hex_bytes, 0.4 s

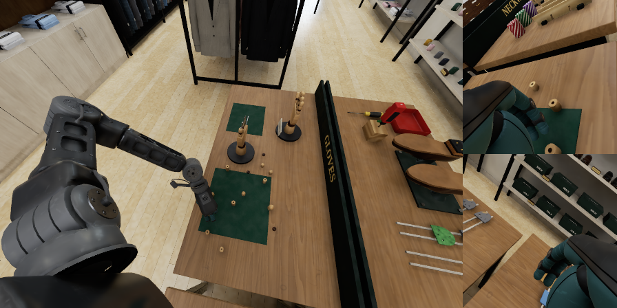R 484 398 -280, 0 100 1, 100 0 -6, 56, tips 15 11 124, 24 82 125, 6 82 125, -10 41 66. L -102 739 200, 1 100 0, -49 1 87, 28, tips 15 -25 124, 24 -68 125, 6 -68 125, -10 -40 66. Base. Head 53 56. Camera 1521, 0 83 56, 100 0 0

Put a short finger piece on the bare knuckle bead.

8008008008008008006B78008008008008008008008008008008008008108058F9800800800D388017B88007FD857801800857800800800800800800800800800
